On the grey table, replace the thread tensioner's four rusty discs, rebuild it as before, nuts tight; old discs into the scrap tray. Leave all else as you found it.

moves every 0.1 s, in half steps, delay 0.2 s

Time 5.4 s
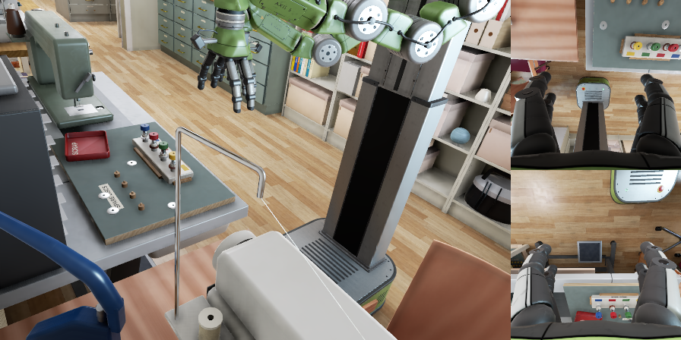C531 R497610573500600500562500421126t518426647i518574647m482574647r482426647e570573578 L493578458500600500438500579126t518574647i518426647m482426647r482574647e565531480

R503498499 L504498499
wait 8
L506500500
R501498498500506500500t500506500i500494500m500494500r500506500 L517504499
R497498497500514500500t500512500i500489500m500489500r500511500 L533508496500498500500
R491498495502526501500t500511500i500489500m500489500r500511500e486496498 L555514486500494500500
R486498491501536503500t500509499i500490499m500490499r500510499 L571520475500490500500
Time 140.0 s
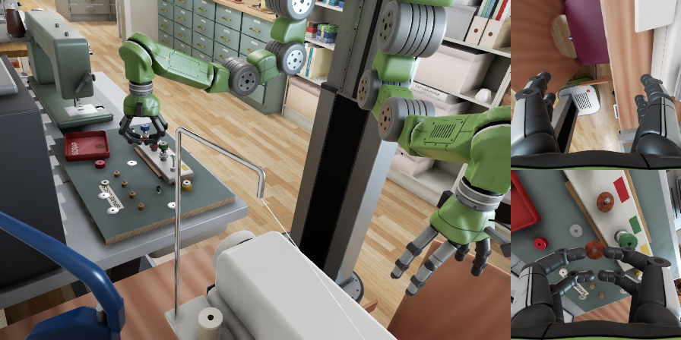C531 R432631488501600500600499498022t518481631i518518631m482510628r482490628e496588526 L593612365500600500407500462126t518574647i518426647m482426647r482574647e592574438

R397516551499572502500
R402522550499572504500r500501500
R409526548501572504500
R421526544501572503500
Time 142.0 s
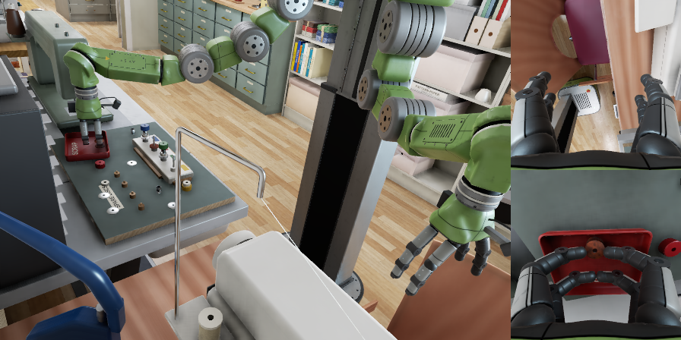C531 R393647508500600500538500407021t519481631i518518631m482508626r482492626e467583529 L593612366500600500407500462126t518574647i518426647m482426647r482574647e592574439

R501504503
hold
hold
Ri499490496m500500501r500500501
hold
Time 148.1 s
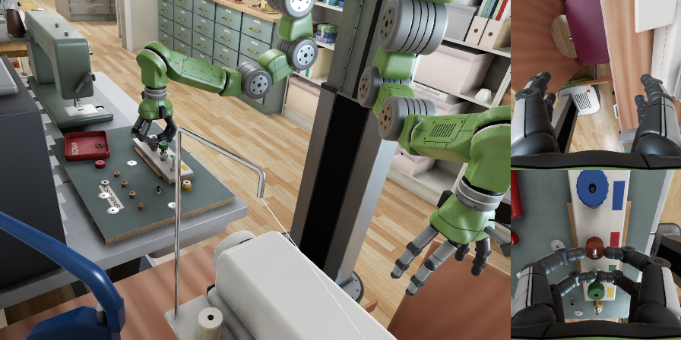C531 R443638502499600500580500560022t518480631i518518631m482508626r482492626e510593536 L593612366500600500407500462126t518574647i518426647m482426647r482574647e592574439

R489470501498506499500t501504498i500493497m500504502r500497502
R466478502498520499500i500494497r500497502
R437488501500540500500
R412496499500564500500
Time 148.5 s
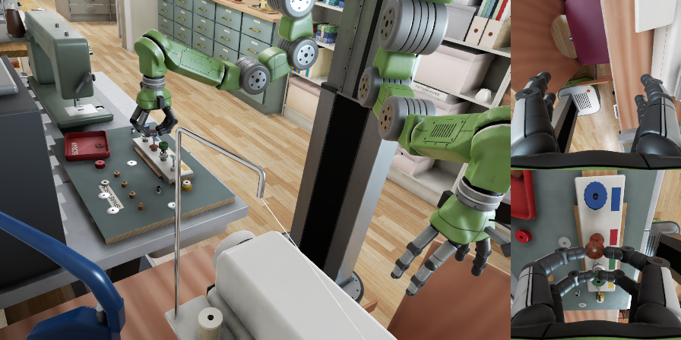C531 R441631502500600500582501557021t519480632i518518632m482511629r482490629e508590536 L593612366500600500407500462126t518574647i518426647m482426647r482574647e592574439

R399502501500580500500r500499500
R394506504500584500500
R393512505499584502500t499505497i500492496m500499499r500501499
R395518506499584504500t499506497i500490495m500497498r500503498
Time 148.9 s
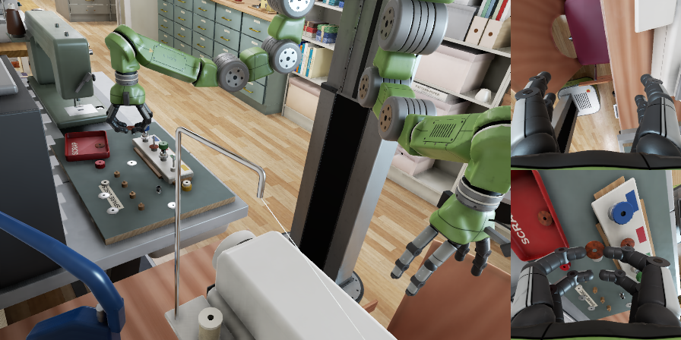C531 R421631501501600500599499511021t519480631i518518632m482512629r482488629e492587531 L593612365500600500407500462126t518574647i518426647m482426647r482574647e592574439

R400522510501586504500t500508496i500488494m500495497r500505497
R410526511501586504500m500495498r500505498
R425528511499586504500
R441530513499584504500m500499500r500501500
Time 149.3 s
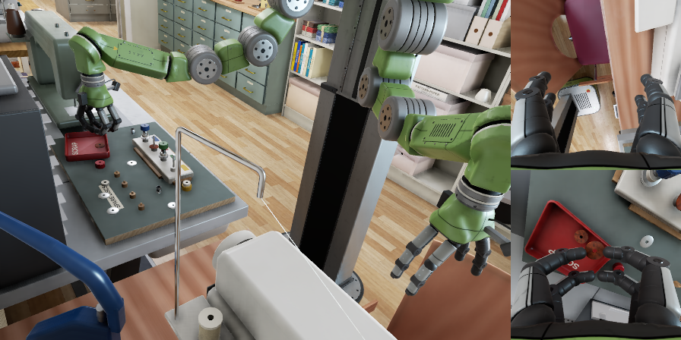C531 R399635503501600501586499449021t518480631i518518632m482509627r482492627e473582527 L593612366500600500407500462126t518574647i518426647m482426647r482574647e592574439

R458524512499572504500t500507497i500489495m500501501r500499501
R474518508499550504500t500505497i500491495m500503501r500497501
R486512504499528502500t500505498i501493497m500504502r500496502
Rt499504498i501494497m500504502
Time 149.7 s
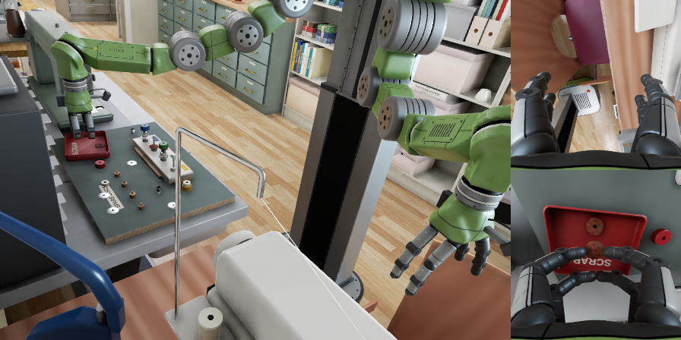C531 R387641505501600500545500411021t519480632i518517632m482508627r482492627e461574526 L593612366500600500407500462126t518574647i518426647m482426647r482574647e592574439

R500498500499502502500i501495497r500497501
Rm500502501
Ri501494497m500501500r500499500
R503500503t500506497i501492496m500498499r500502499
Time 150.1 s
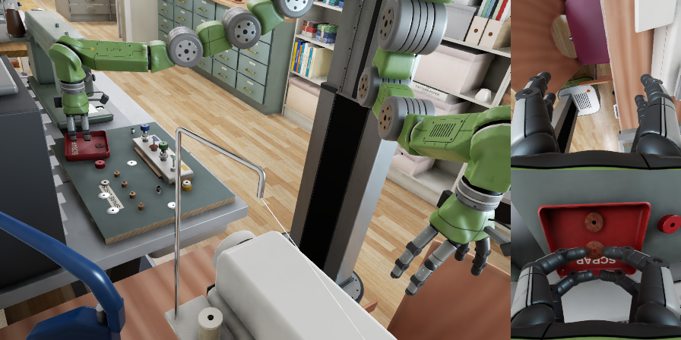C531 R385642505500600500538500407021t518480632i518518631m482512629r482488629e459571526 L593612366500600500407500462126t518574647i518426647m482426647r482574647e592574439

Rt501505498i501493497m500499500r500501500
R502504501i501493497m500499500
R502510501i501493497
R502518501t500505497i501493497
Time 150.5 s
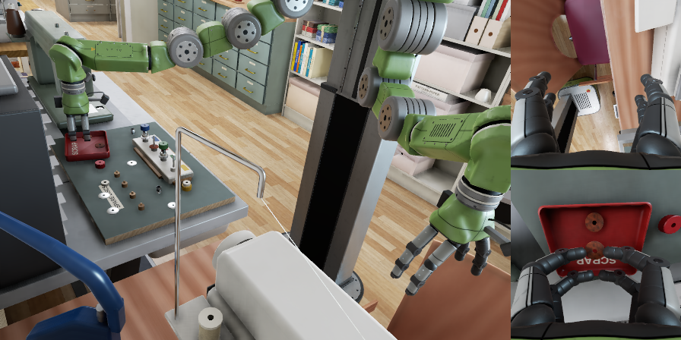C531 R385643505500600500538500408021t518480632i518518631m482511629r482489629e459572526 L593612366500600500407500462126t518574647i518426647m482426647r482574647e592574439

R502524501
R502524501
R504522501e492498498
R504516501
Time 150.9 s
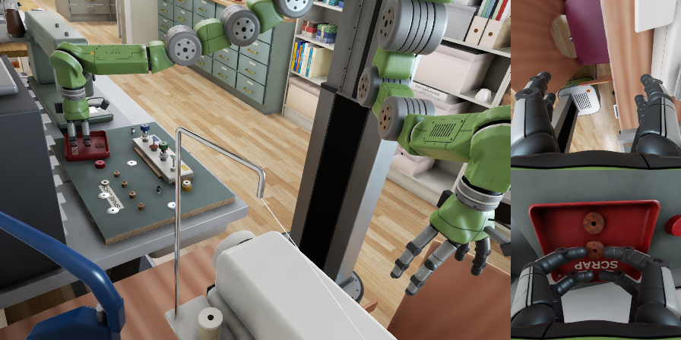C531 R385648505500600500538500408021t519480632i518518632m482511629r482489629e458570526 L593612366500600500407500462126t518574647i518426647m482426647r482574647e592574439

R501508503
R501502503
hold
Ri501493497m500501500
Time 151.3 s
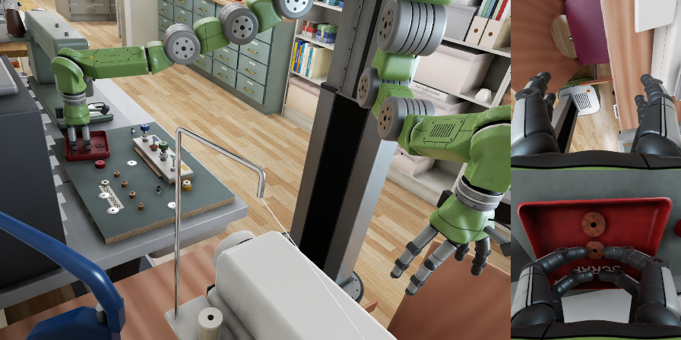C531 R385651505500600500538500408021t519481632i518518632m482511629r482489629e457569526 L593612366500600500407500462126t518574647i518426647m482426647r482574647e592574439

Ri501493497
Ri501493497
Ri501492497
R504498501i501492497m500499500
R506498500i501492497
Ri501492497
R504498501i501492496
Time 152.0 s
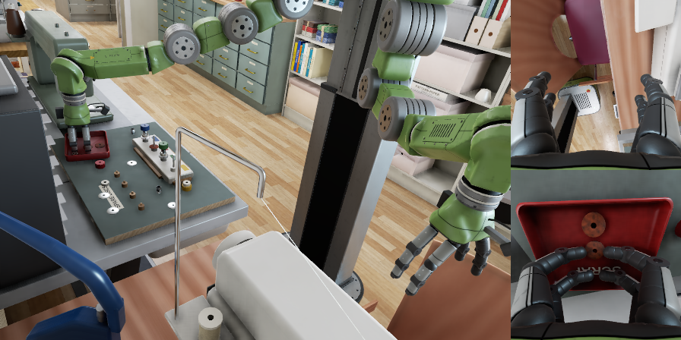C531 R385651505500600500538500408021t519481631i518518632m482512629r482489629e457569526 L593612366500600500407500462126t518574647i518426647m482426647r482574647e592574439

Ri502493496
Ri502493496
Rt500502499i501496498
Rt500499500i500500501
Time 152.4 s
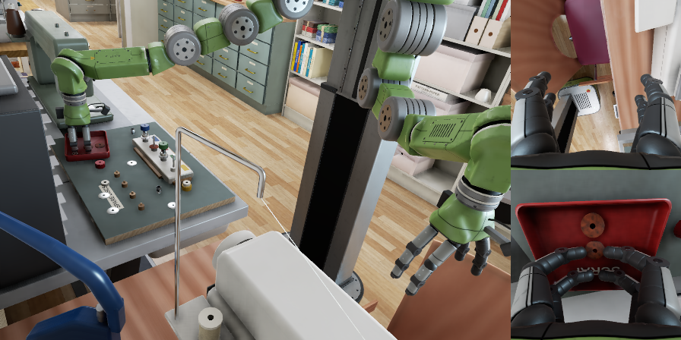C531 R385651505500600500538500408021t519481631i518518632m482511629r482489629e458570526 L593612366500600500407500462126t518574647i518426647m482426647r482574647e592574439

Ri500501500m500501500r500499500
Rt500498500i500502500m500502500r500498500
Rt500497500i500503500m500504500r500496500
Rt500494499i500507499m500511501r500489501
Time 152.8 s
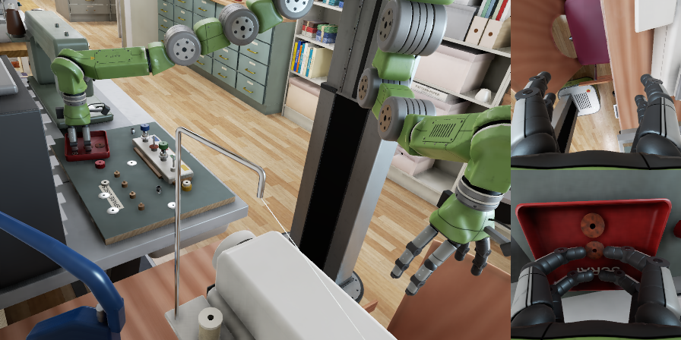C531 R385651505500600500538500408023t519479631i518518632m482512629r482488629e458570526 L593612366500600500407500462126t518574647i518426647m482426647r482574647e592574439

Rt500497499i500505499m500511501r500489501
Rr500492501
hold
hold
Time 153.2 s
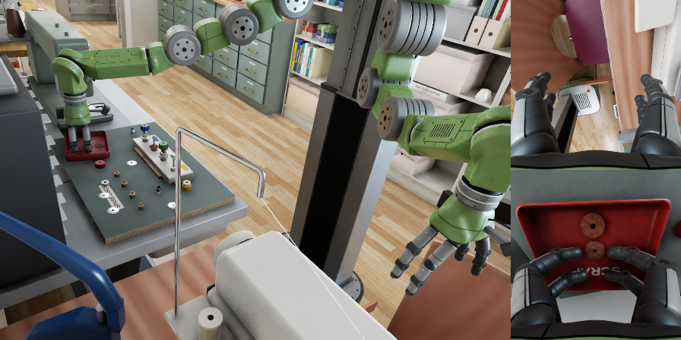C531 R385651505500600500538500408033t519475631i518524631m482521630r482479630e458570526 L593612366500600500407500462126t518574647i518426647m482426647r482574647e592574439

Rt500501500
hold
R504496501
R504494501
R503492503
R501486503
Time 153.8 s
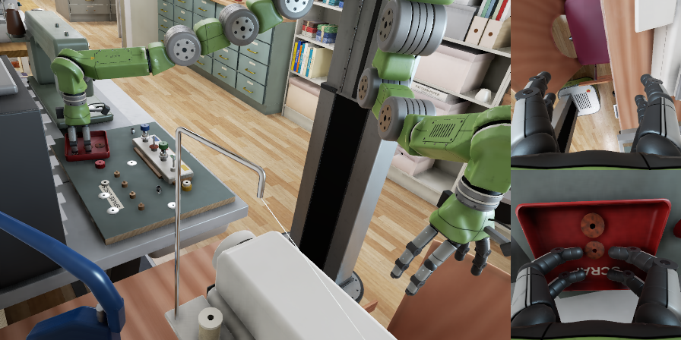C531 R385651505500600500538500408032t519476631i518524631m482524630r482477630e458571526 L593612366500600500407500462126t518574647i518426647m482426647r482574647e592574439

R506474500500490500500
R520456498500476500500
R542444495500452500500
R573440490500422500500
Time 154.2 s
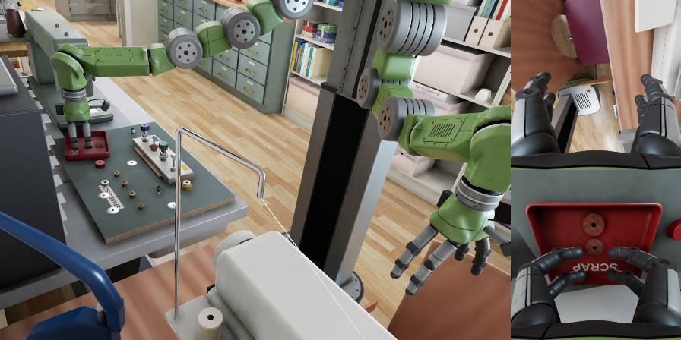C531 R386647505500600500543500410032t519476631i518524631m482524630r482477630e459572526 L593612366500600500407500462126t518574647i518426647m482426647r482574647e592574439

R599448488501402498500
R612462490501398498500
R618474492501398498500
R621482495501396498500
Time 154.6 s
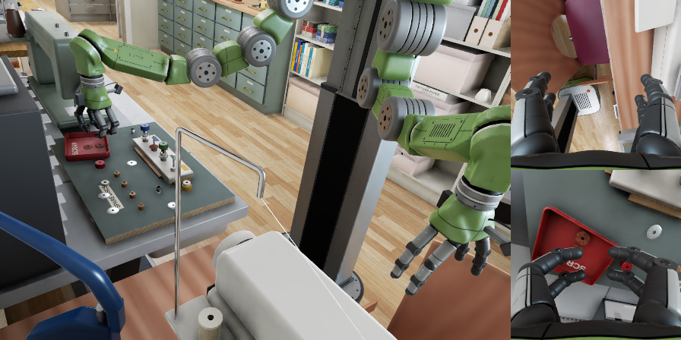C531 R403635502499600500587501450032t519476631i518524631m482524630r482477630e473585527 L593612366500600500407500462126t518574647i518426647m482426647r482574647e592574439

R618488498501396496500
R615496503503396497500
R599502505503412497500
R578508504501440496500
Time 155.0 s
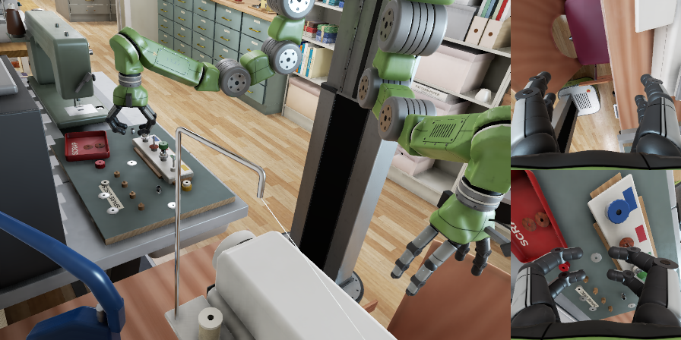C531 R428631502499600500597501525032t519476631i518524631m482524630r482477630e494591531 L593612366500600500407500462126t518574647i518426647m482426647r482574647e592574439

R552520502501466498500e543496516 Le500502500
R523534501501486498500
R506540502
R499538502
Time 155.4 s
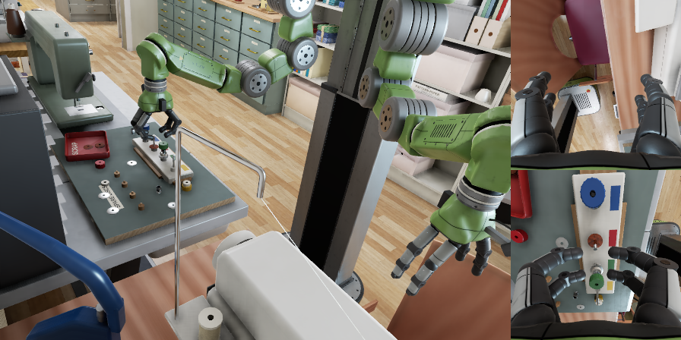C531 R443634502499600500580501560032t519476631i518524631m482524630r482477630e509592536 L593611366500600500407500462126t518574647i518426647m482426647r482574647e592574438

R499530502
R501524503
R501518503
R501512503
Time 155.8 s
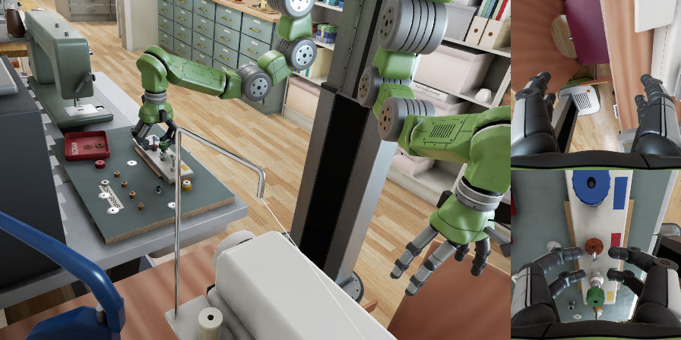C531 R443642502500600501580500561032t519476631i518524631m482524630r482477630e510595536 L593612366500600500407500462126t518574647i518426647m482426647r482574647e592574438

hold
R499502502
hold
hold
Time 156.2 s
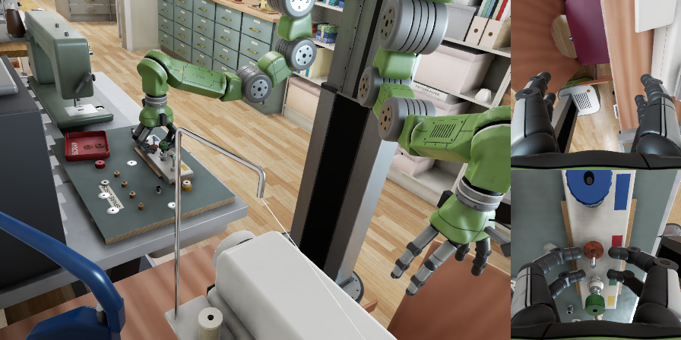C531 R443644502500600500580500561032t519476631i518524631m482524630r482477630e511596537 L593612366500600500407500462126t518574647i518426647m482426647r482574647e592574438

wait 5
Rt500505500i500494499m500496500r500505500
hold
Rm500496500
Rt500498500i500495500m500496500r500505500
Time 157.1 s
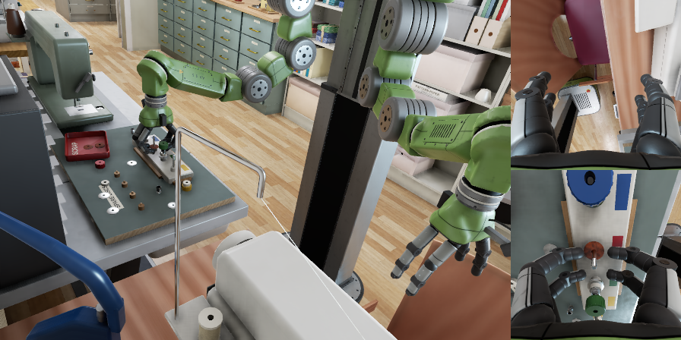C531 R443645502500600500580500561027t519479631i518522631m482522630r482479630e510597537 L593612366500600500407500462126t518574647i518426647m482426647r482574647e592574438

Ri500495500m500496500
Ri500501500m500496500r500504500
R499500502t500502499i500499499m500499499r500501499
Rt500506499i500495498m500496498r500504498
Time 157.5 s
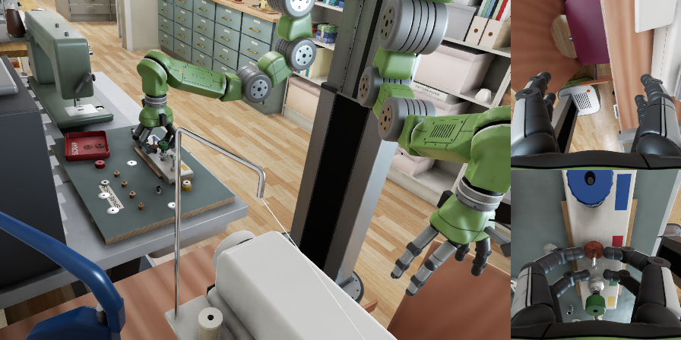C531 R443645502500600500580500561023t519478630i518517630m482517630r482484630e510596537 L593612366500600500407500462126t518574647i518426647m482426647r482574647e592574438

R499496502t500506499i500493498m500496498r500504498
R501490503m500496499
R501482503t500505497i500491496m500497499r500504499
R501472503t500506497i500490495m500497499
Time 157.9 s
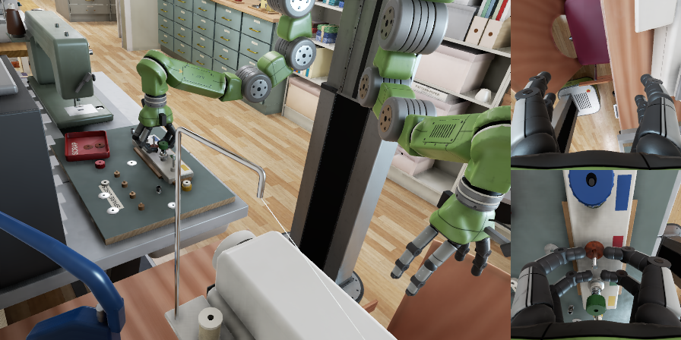C531 R443644502500600500580500561022t519480631i518517631m482513628r482488628e510596536 L593612366500600500407500462126t518574647i518426647m482426647r482574647e592574438

R501466503m500497499r500503499
R501466503t499507497i500489495m500497499r500503499
R500466500
R500464500
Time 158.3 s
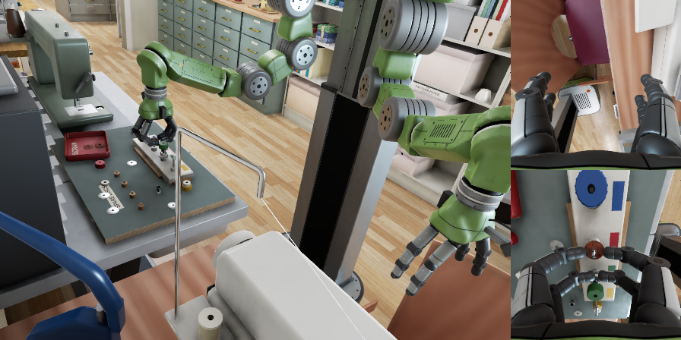C531 R443638502500600500580500561022t519480631i518517631m482510627r482491628e510594536 L593612366500600500407500462126t518574647i518426647m482426647r482574647e592574438

R487468500500506500500t500508495i500489494r500501499
R464478501498520499500
R437488501498542499500t501507496i500491495m500501500r500499500
R412496499500566500500t501506497i500492496m500502501r500498501
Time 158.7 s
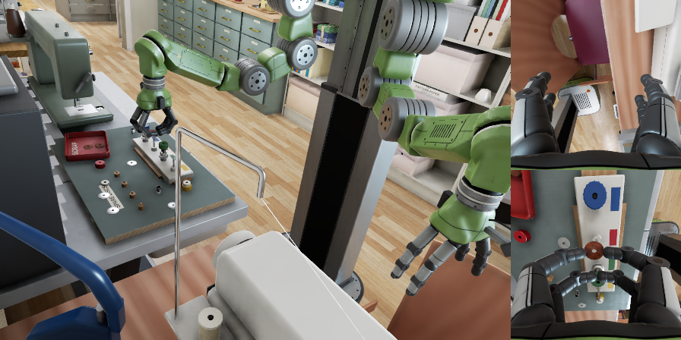C531 R441631502500600500582500557021t518480632i518517631m482509627r482493627e508590535 L593612366500600500407500462126t518574647i518426647m482426647r482574647e592574438

R397502500500580500500r500497501
R392506503499584502500
R393512505499586502500
R395516506499586502500t500507496i500491495m500499499r500501499
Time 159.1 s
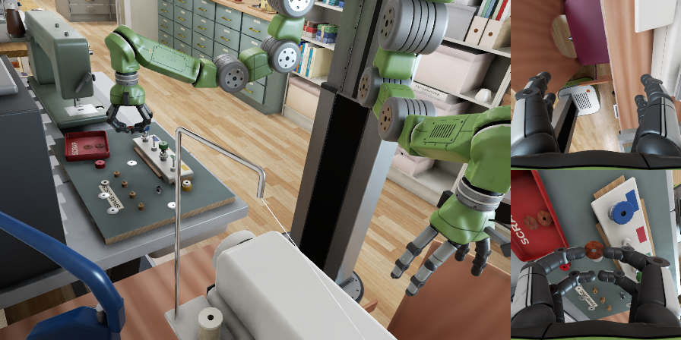C531 R421631501501600500599499511021t519480631i518517631m482510628r482491627e492588531 L593612365500600500407500462126t518574647i518426647m482426647r482574647e592574438

R401522508501586503500i500490495m500498499r500502499
R409526508501586504500t499508496i500489495r500503499
R423528511499586504500m500498499
R439528512499584504500
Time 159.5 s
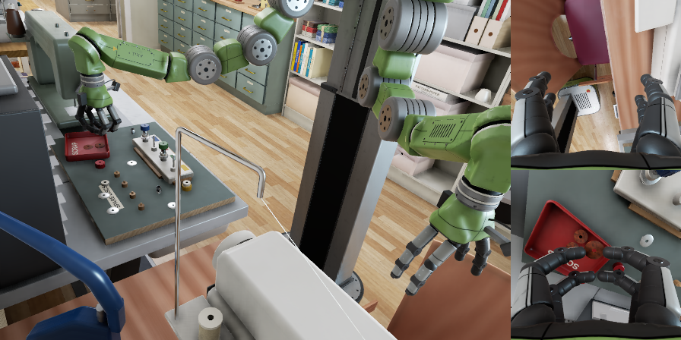C531 R399636502502600501586499448021t519480631i518517631m482509627r482492627e472583527 L593612366500600500407500462126t518574647i518426647m482426647r482574647e592574439

R456524511499572504500t500507496i500490495m500501500r500500501
R474518508499550504500i500491495r500499501
R488512505499528504500t501506497i500492496m500502501r500498501
R497504503499512502500m500502501r500498501
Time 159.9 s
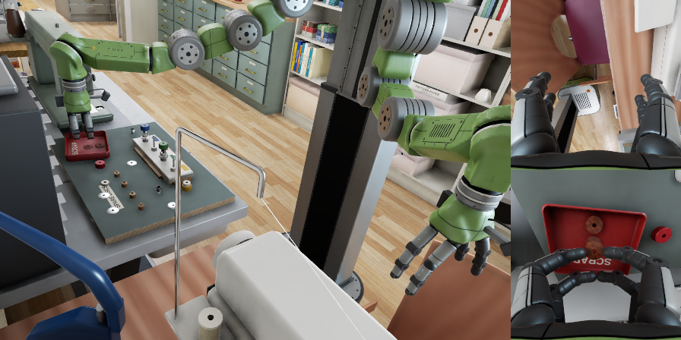C531 R386641505501600500544499410021t518480631i518517631m482509627r482493627e461573526 L593612366500600500407500462126t518574647i518426647m482426647r482574647e592574439

Rt500505497r500498501
hold
R502500501t500506497i499491496
Rt500506496i499490495m500499499r500501499
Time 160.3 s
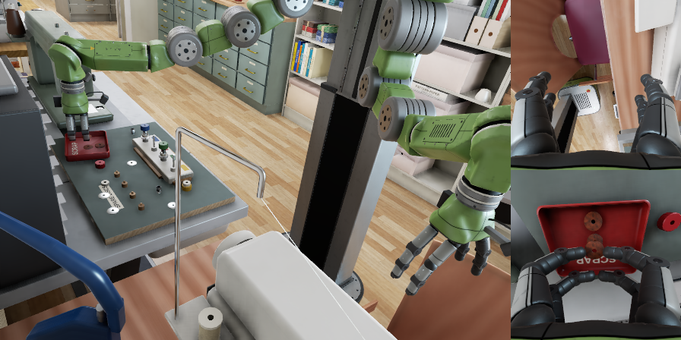C531 R385642505500600500536500407022t518480631i518517631m482511628r482491628e459571526 L593612366500600500407500462126t518574647i518426647m482426647r482574647e592574439

Rt500507496m500498499r500502499
R504500501i499489494
R504504501i499489494m500498499r500502499
R503512503i499489494e499504497
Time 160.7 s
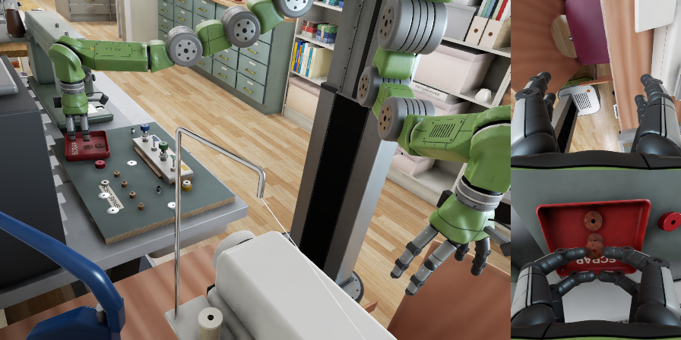C531 R385643505500600500537500407022t518480631i518517631m482510627r482492627e459571526 L593612366500600500407500462126t518574647i518426647m482426647r482574647e592574439

R503520503m500499500
R504524501i499490495m500500501
R504520501i499490495m500501501r500499500
R504516501t500506497i499491496r500499501
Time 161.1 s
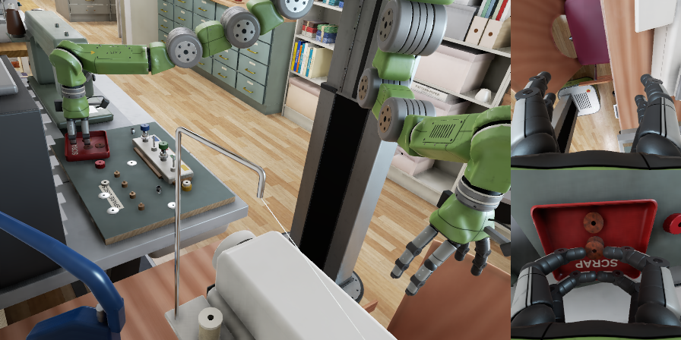C531 R385646505500600500537500407022t518480631i518517631m482508626r482493627e459572526 L593612366500600500407500462126t518574647i518426647m482426647r482574647e592574439

R504512501i499492496m500502501r500498501
R501504503t500505497i499492496r500498501
Ri499492496m500502501
Ri499492496
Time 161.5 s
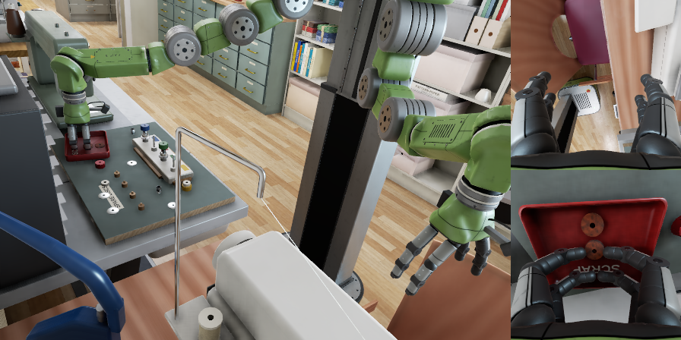C531 R385650505500600500537500407021t518480631i518517631m482510628r482492627e458570526 L593612366500600500407500462126t518574647i518426647m482426647r482574647e592574439

Rt500506497i499491496m500500499
Rt500507496i499490495m500498499r500502499
Ri499489494m500497498
Ri499489494r500503499
R504496501i499489494
Ri499489494r500500499
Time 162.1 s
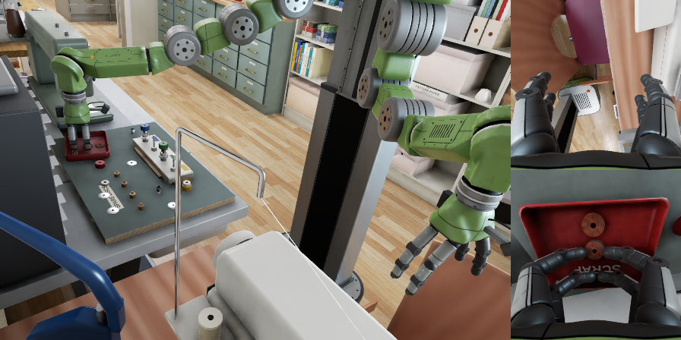C531 R385650505500600500537500407022t518480631i518517631m482509627r482492627e458570526 L593612366500600500407500462126t518574647i518426647m482426647r482574647e592574439

R504498501i499490495m500501501r500499500
Ri499491495
R504498501t500506497i499491495r500499501
Rt500505498i499493497
Rt500502499i500497499
Rt500499500i500501500r500500499
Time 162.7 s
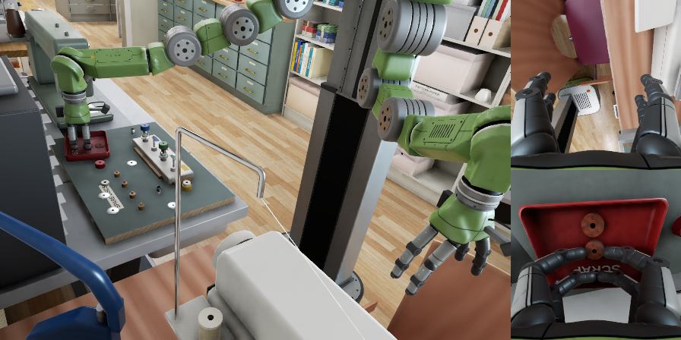C531 R385650505500600500537500407022t518480631i518517631m482509627r482492627e458571526 L593612366500600500407500462126t518574647i518426647m482426647r482574647e592574439

Rt500498500m500501500r500499500
Rt500497500i500503500m500502500r500498500
Rt500495500i500506500m500509502r500490502
Ri500506499m500512502r500486502
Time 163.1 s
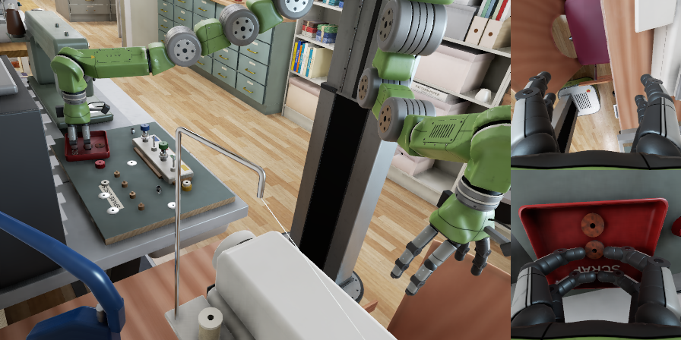C531 R385650505500600500537500407023t518479631i518518631m482510627r482492627e458571526 L593612366500600500407500462126t518574647i518426647m482426647r482574647e592574439

Rt500499499m500511502r500488502
Rm500507502r500492502
Rt500501500m500504501
Rm500502501
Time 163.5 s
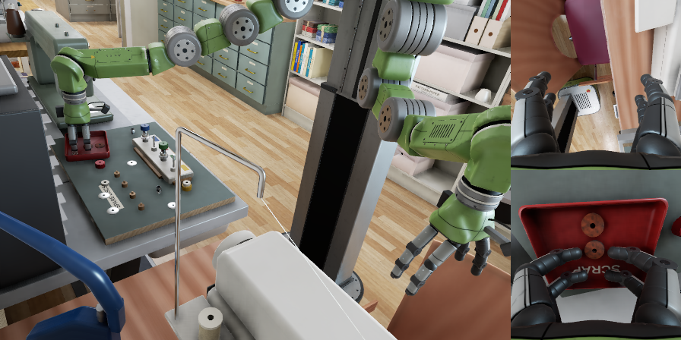C531 R385650505500600500537500407033t518475631i518524630m482521629r482479629e458571526 L593612366500600500407500462126t518574647i518426647m482426647r482574647e592574439

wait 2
R504496501
R504492501
R504488501
R504484501502498501500
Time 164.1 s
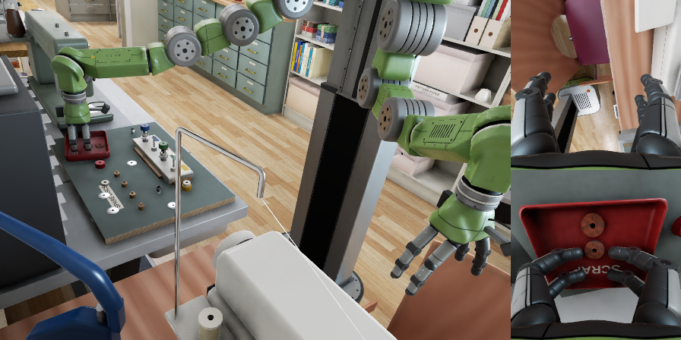C531 R385650505500600500537500407033t518476631i518524630m482523630r482476630e458571526 L593612366500600500407500462126t518574647i518426647m482426647r482574647e592574439

R514478496502494501500
R526472490500488500500
R549472480500480500500
R566476473500472500500
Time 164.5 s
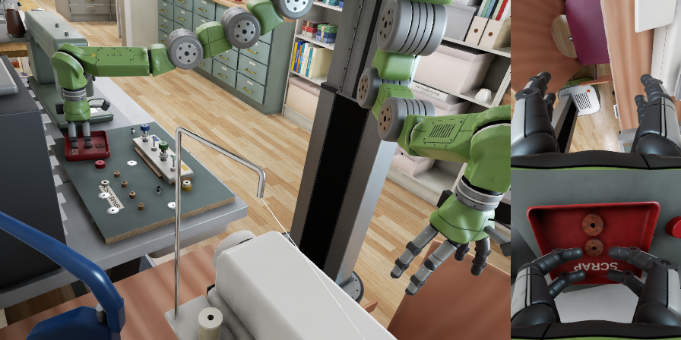C531 R386647504500600500539501408033t518476631i518524630m482523630r482476630e460574526 L593612366500600500407500462126t518574647i518426647m482426647r482574647e592574439

R575486470501470498500
R578492466501468498500
R578498466501468498500
R576502468501468498500
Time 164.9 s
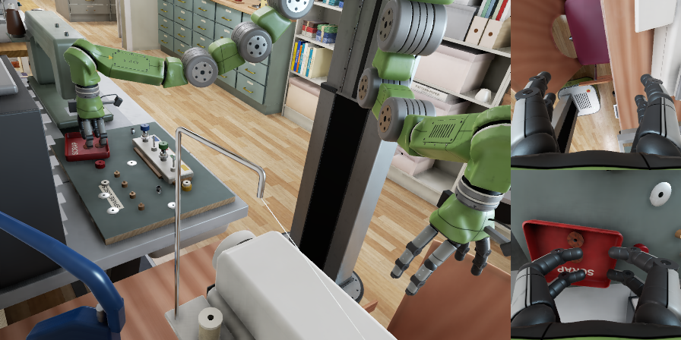C531 R401642498499600500557501418033t518476631i518524630m482523630r482476630e475588525 L593612366500600500407500462126t518574647i518426647m482426647r482574647e592574439

R568504472499468497500
R560504475499468497500
R550506481501468498500
R541506484501470498500
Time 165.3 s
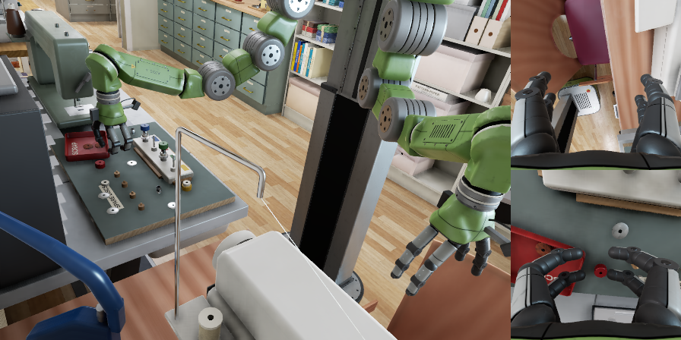C531 R415642492499600500574501432033t518476631i518524630m482523630r482476630e484594525 L593612366500600500407500462126t518574647i518426647m482426647r482574647e592574438

R529504488500478500500
R518504495500486500500
R509502499
hold
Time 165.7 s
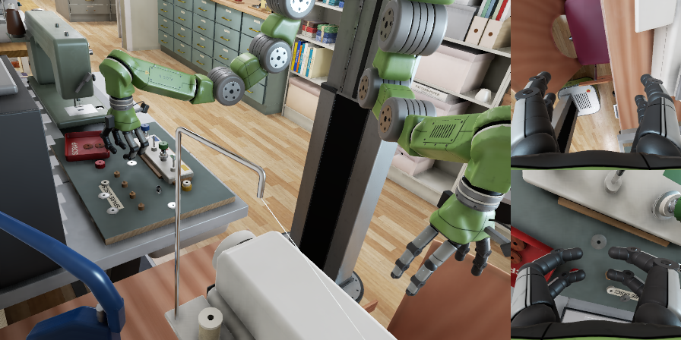C531 R424643488499600500587501450033t518476631i518524630m482523630r482476630e491597525 L593612366500600500407500462126t518574647i518426647m482426647r482574647e592574438

hold
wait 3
R499500502
hold
hold
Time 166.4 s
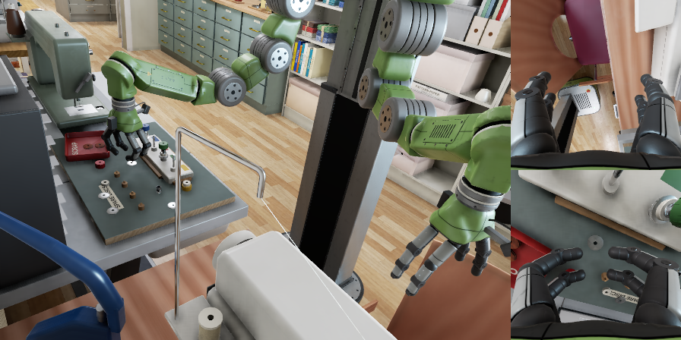C531 R425643487500600500588500452033t518476631i518524630m482523630r482476630e491597525 L593612366500600500407500462126t518574647i518426647m482426647r482574647e592574438

hold
R500504500
R500512500
R499520502
R501526503
R501528503
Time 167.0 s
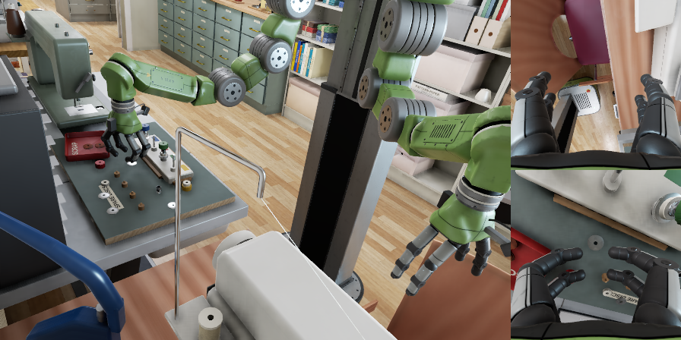C531 R424646487500600500588500452033t518476631i518524630m482523630r482476630e491597524 L593612366500600500407500462126t518574647i518426647m482426647r482574647e592574438

R502524501
R502518501
R499510502
R499504502
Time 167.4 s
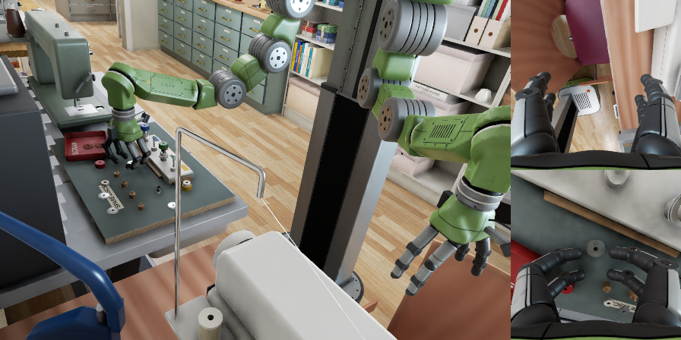C531 R425651487500600500588500452033t518476631i518524630m482523630r482476630e491599525 L593612366500600500407500462126t518574647i518426647m482426647r482574647e592574438

hold
hold
Rt500504500i500497500m500497500r500502500
Rt500506500i500492500m500495500r500505500
Ri500495500
